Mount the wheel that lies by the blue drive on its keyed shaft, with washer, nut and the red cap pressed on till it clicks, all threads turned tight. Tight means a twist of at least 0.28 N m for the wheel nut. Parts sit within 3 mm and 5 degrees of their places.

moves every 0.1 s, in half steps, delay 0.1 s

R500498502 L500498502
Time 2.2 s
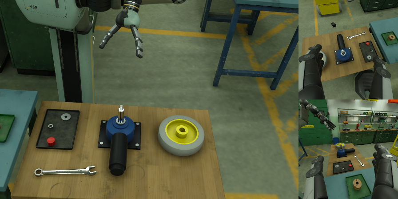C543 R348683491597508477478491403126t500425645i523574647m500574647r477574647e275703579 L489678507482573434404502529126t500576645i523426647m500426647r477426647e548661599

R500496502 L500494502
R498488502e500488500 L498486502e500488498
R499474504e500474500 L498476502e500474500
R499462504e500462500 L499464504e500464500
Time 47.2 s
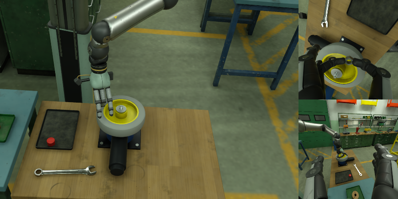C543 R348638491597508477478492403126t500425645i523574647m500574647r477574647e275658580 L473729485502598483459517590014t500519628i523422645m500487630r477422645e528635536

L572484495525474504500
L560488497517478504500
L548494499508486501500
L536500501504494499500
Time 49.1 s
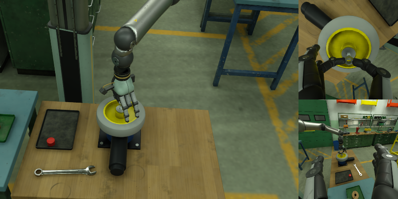C543 R348638491597508477478492403126t500425645i523574647m500574647r477574647e275658580 L492729483500600500441500580014t500519628i523422645m500487630r477422645e531633540

L498512502498498500500
L500512502
L500508502
L501506504
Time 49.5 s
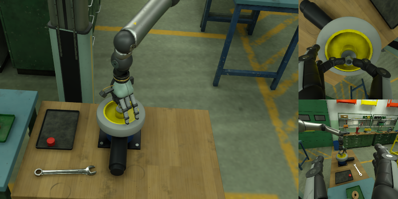C543 R348638490597508477478492403126t500425645i523574647m500574647r477574647e275658580 L491731482500600500438500579014t500518628i523422645m500487630r477422645e531634539

hold
hold
hold
L498500502500510500500t500495498m500509495
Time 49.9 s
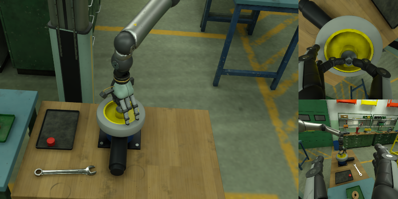C543 R348639490597508477478492403126t500425645i523574647m500574647r477574647e275658580 L492732482500600500438500579014t500518628i523422645m500487630r477422645e530635539

L496502503500526500500t500494498m500510495
L496502503500548500500
L497502505500570502500e497492494
L497500505502588502500
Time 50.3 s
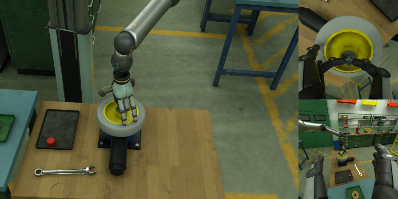C543 R348638491597508477478492403126t500425645i523574647m500574647r477574647e275658580 L491733482500600500455501589014t500518628i523422645m500487630r477422645e530635539

L499498504502602500500
L499498504500604500500
L499498504500604500500
L499498504500604500500
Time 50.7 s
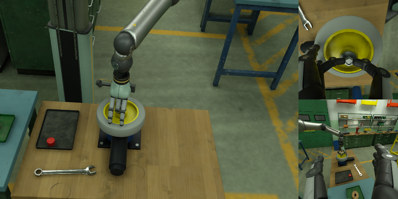C543 R348639490597508477478492403126t500425645i523574647m500574647r477574647e275658580 L491733483500600500526500597014t500518629i523422645m500487630r477422645e530633539

L501498504502606500500e495488491
L501498504502608500500
L501498504500606500500
L500498502500606500500
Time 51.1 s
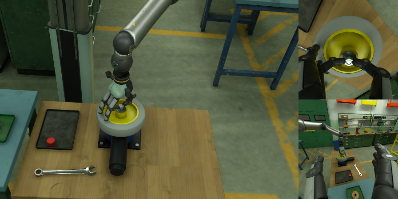C543 R348639491597508477478492403126t500425645i523574647m500574647r477574647e275658580 L491733483500600500587500549014t500519629i523422645m500487630r477422645e530631538

L502498502502606500500
L502498502502606500500
L502498502500606500500
L502498500500606502500e497492496
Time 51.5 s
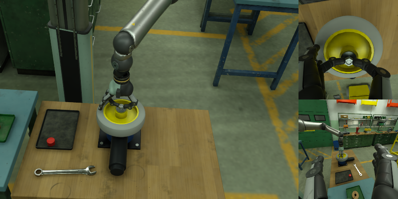C543 R348638491597508477478492403126t500425645i523574647m500574647r477574647e275658580 L491733484500600501596500472014t500518629i523422645m500487630r477422645e530631538

L502498500500606502500
L502498500500606500500
L502498498500604500500
L500498498500606500500e492492487
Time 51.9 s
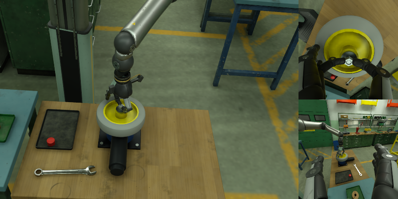C543 R348638491597508477478492403126t500425645i523574647m500574647r477574647e275658580 L492733484500600500547500412014t500518629i523422645m500487630r477422645e530630538

L500498498500606500500
L500498498500604500500
L498498498500604500500
L498498498500606500500e495490493
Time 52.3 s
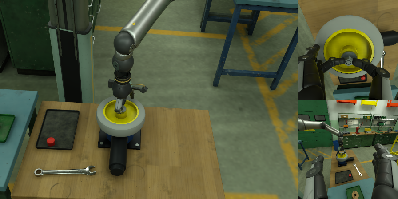C543 R348638491597508477478492403126t500425645i523574647m500574647r477574647e275658580 L492733483500600500469500405014t500518629i523422645m500486630r477422645e530628538

L498498498500608500500
L498498498502606500500
L496498501502606500500
L496498501500604502500
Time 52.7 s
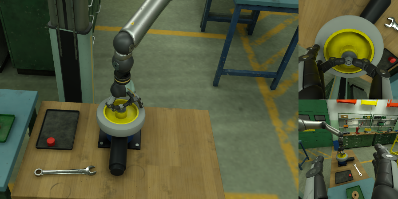C543 R348638491597508477478492403126t500425645i523574647m500574647r477574647e275658580 L492733483501600500410500456014t500518629i523422645m500486630r477422645e529626537

L496498501500604502500e495488491
L496498501500584500500
L496498503500560500500
L498498502500532500500
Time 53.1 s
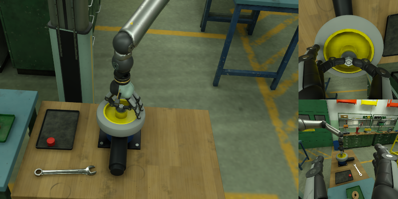C543 R348638491597508477478492403126t500425645i523574647m500574647r477574647e275658580 L492733482500600500404500527014t500518629i523422645m500486630r477422645e529625536

hold
L498498502
hold
Lt500496497m500508496
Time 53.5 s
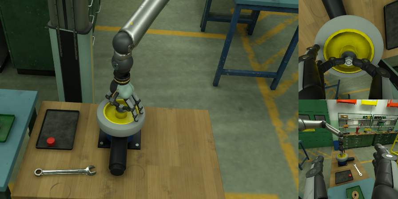C543 R348638491597508477478492403126t500425645i523574647m500574647r477574647e275658580 L492733482500600499409500540014t500518629i523422645m500486630r477422645e529624536

Lt500499499m500503499
L499498504500496500500t500501500m500500501
L499498504500490500500m500499500
L499500506500482500500t500501500
L499500506500464500500t500501500m500499499
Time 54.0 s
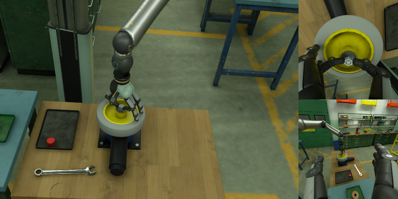C543 R348638491597508477478492403126t500425645i523574647m500574647r477574647e275658580 L492733482500600499407500535017t500519629i523422645m500485631r477422645e529624536

L499498504500442500500t500504500i500498499m500497499r500498499
L498498502500420500500t500505500m500496499
L501498504500402498500t500503500m500496499
L500498502500394498500
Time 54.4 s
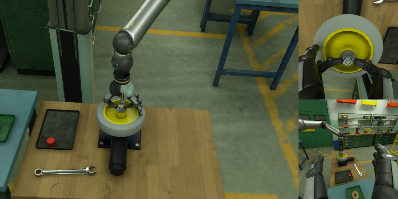C543 R348638490597508477478492403126t500425645i523574647m500574647r477574647e275658580 L491733483500600500401500486023t500522629i523421644m500481630r477421644e529626537

L498498500498396500500i500494497r500494497e497502496
L498498502498396500500i500488493r500486492
L500496502498392498500t500499500i500486492r500484490
L500498502500394498500i500487492
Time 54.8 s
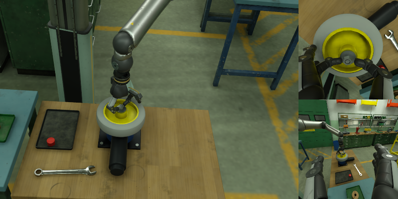C543 R348639491597508477478492403126t500425645i523574647m500574647r477574647e275658580 L491733483500600500441500420026t500523629i523414640m500479630r477413640e530627537

L498498502500394500500i500490493r500491494
L498498502498394500500i500491493
L501500504498394500500m500501501r500495497e497502494
L500498502500396500500i500495496r500496497
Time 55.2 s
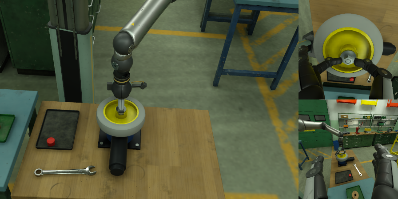C543 R348639490597508477478492403126t500425645i523574647m500574647r477574647e275658580 L491733483500600500517500401025t500522629i523401632m500479630r477401632e530629538

L500496502500394500500
L500498502500396498500
L498500502500394498500
L498498502498394500500
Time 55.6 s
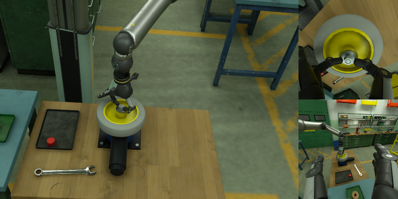C543 R348638491597508477478492403126t500425645i523574647m500574647r477574647e275659580 L492733483500600500582500443024t500522629i523397629m500480631r477398629e530630538

L501498504498394500500
L500498502500394500500
L500498502500394500500e495500493
L498498502500394498500
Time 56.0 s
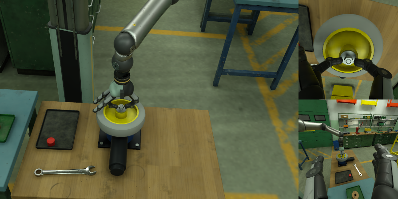C543 R348638491597508477478492403126t500425645i523574647m500574647r477574647e275659580 L492733483500600500598500520024t500522629i523397629m500480631r477398629e530632538

L498498502498394498500
L498498502498396500500
L501498504498394500500
L501498504500394500500
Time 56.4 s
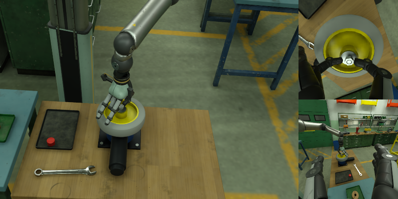C543 R348639490597508477478492403126t500425645i523574647m500574647r477574647e275658580 L491733483500600500553500585024t500522629i523397629m500480631r477398629e530633539

L500498502500400500500
L498498502498416500500e497500496
L498498502498440498500
L498498502500466500500
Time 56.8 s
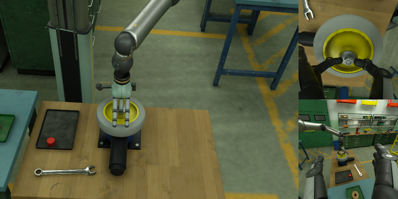C543 R348638490597508477478492403126t500425645i523574647m500574647r477574647e275658580 L492733483500600500489500599024t500522629i523397629m500480631r477398629e531634539

hold
hold
L500498500498504498500t500499501m500502500
L500498500498506498500t500495501m500505500
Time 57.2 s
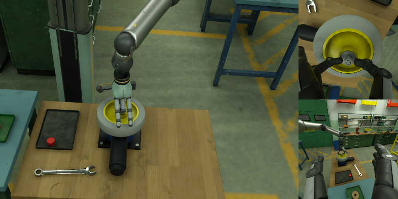C543 R348639491597508477478492403126t500425645i523574647m500574647r477574647e275658580 L491733483500600500479500598024t500522629i523397629m500480631r477398629e530634539

L500496502500510500500t500495500m500505500
L500496502500518500500m500505500
L500498502500536500500t500501499m500501499
L500500502500558500500t500499498i500502502m500503498r500501501
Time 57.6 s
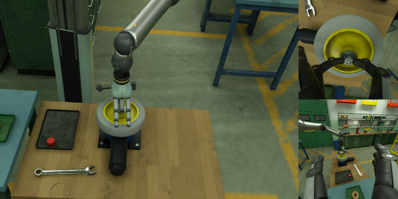C543 R348638491597508477478492403126t500425645i523574647m500574647r477574647e275658580 L492733483500600499491501600016t500519630i523397629m500485631r477398629e531634539

L500500502500580500500t500496497i500506505m500507496r500504503
L500498502502598500500t500494497m500509495r500507506
L500498502502604500500i500506505m500508496r500507505
L500498502500604500500t500493497i500506505m500509496r500506505e497490494
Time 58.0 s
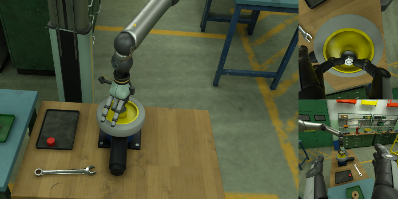C543 R348639491597508477478492403126t500425645i523574647m500574647r477574647e275658580 L492734483500600500552500585015t500519628i523402633m500486630r477402633e530633539

L500496502500606502500i500506505r500506505
L500496502500606502500i500507505r500507504
L500498502500606500500m500510495r500506504
L500498500500606500500r500505503
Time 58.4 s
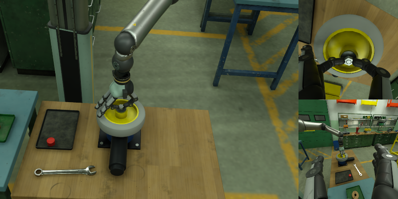C543 R348638491597508477478492403126t500425645i523574647m500574647r477574647e275658580 L491733483499600500597501523015t500518629i523409639m500485630r477410639e531632539

L500498500502608500500i500504502r500507504e492494489
L500498500502606500500i500504502r500505503
L500498500500606500500i500504503r500504502
L500498500500604500500i500505503r500503501e495492493
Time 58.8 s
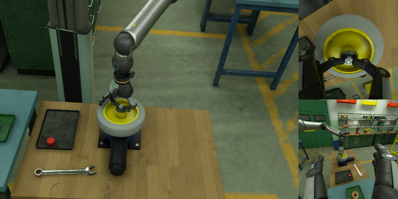C543 R348638491597508477478492403126t500425645i523574647m500574647r477574647e275658580 L492734483499600501584501445014t500518628i523414641m500486630r477416643e530631538

L500498500500606500500
L500498498500608500500i500499499r500503501
L500498500500606500500t500495498i500499499r500504501
L500498500500606502500i500500499e495490491
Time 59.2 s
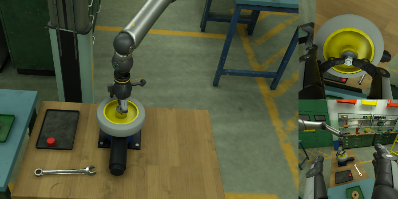C543 R348638491597508477478492403126t500425645i523574647m500574647r477574647e275658580 L492734483500600501519501402014t500517628i523417643m500485630r477420644e530629538

L500498498500606502500
L498498498500606500500i500503501
L498498500500606500500i500505502
L498498500500606500500
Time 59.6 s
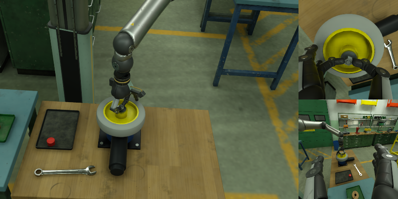C543 R348638491597508477478492403126t500425645i523574647m500574647r477574647e275658580 L492734483500600501443501418014t500517628i523419643m500485630r477423645e529628537

L498498500500606500500
L498498500500608500500e492486487
L498498500502608500500
L498498500502602500500
